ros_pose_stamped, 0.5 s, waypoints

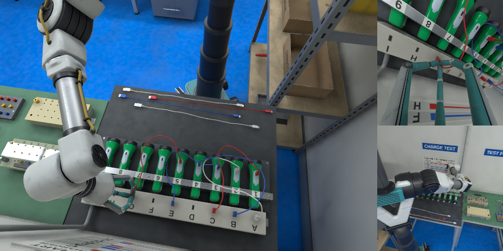R 520 -564 895, 12 24 -96, 53 81 26, 1, tips 0 -9 198, 6 2 199, -5 2 199. Base. Camera 668 -429 1594, -39 17 -91, 40 92 0
pose: {position: {x: 0.5203, y: -0.5640, z: 0.8949}, orientation: {x: 0.282, y: 0.950, z: 0.133, w: 0.022}}
gripper: {position: 0.0010}
thumb: {thumb_x: 0.0000, thumb_y: -0.0088, thumb_z: 0.1979}
index: {index_x: 0.0062, index_y: 0.0024, index_z: 0.1994}
middle: {middle_x: -0.0046, middle_y: 0.0024, middle_z: 0.1988}
base: {forward: 0.0000, left: 0.0000, turn_left: 0.000}

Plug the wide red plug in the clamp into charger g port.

pose: {position: {x: 0.5189, y: -0.5620, z: 0.8824}, orientation: {x: 0.284, y: 0.956, z: 0.071, w: 0.012}}
gripper: {position: 0.0000}
thumb: {thumb_x: 0.0000, thumb_y: -0.0022, thumb_z: 0.1959}
index: {index_x: -0.0062, index_y: -0.0033, index_z: 0.1941}
middle: {middle_x: 0.0061, middle_y: -0.0039, middle_z: 0.1946}
